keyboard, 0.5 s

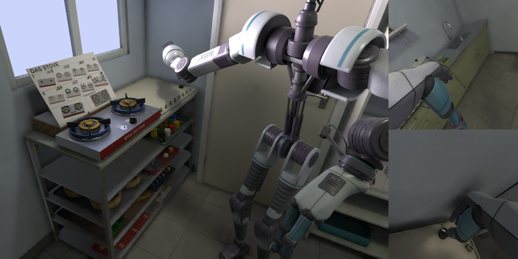R -48 661 1940, 0 100 0, 91 0 42, 16, tips 21 40 153, 30 76 155, 6 76 155. L 268 462 377, 0 100 0, 82 0 58, 119, tips 22 14 152, 30 -130 154, 6 -130 154. Base. Camera 755, 4 50 86, 100 -7 0

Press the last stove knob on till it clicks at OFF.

R> f4 w1
